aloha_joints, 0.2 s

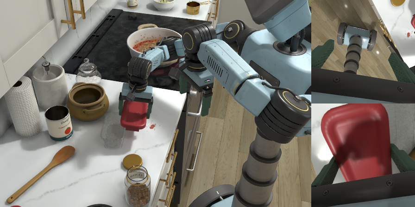R joints 41 53 -39 114 62 -102 -17, 424 -305 99, 14 -1 -99, 86 -50 12, 97. L joints 111 12 -81 96 -67 100 -92, 356 -14 344, 0 0 -100, 0 -100 0, 110. Torso joints 382. Camera 848 681 1007, -36 -69 -63, -89 46 0
[1.944, 0.204, -1.420, 1.672, -1.178, 1.747, -1.609, 1.00, 0.717, 0.930, -0.681, 1.994, 1.081, -1.789, -0.293, 0.88, 0.382]

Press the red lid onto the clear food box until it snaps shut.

[1.944, 0.204, -1.420, 1.673, -1.178, 1.747, -1.609, 1.00, 0.788, 0.865, -0.704, 1.818, 1.052, -1.765, -0.400, 0.84, 0.382]
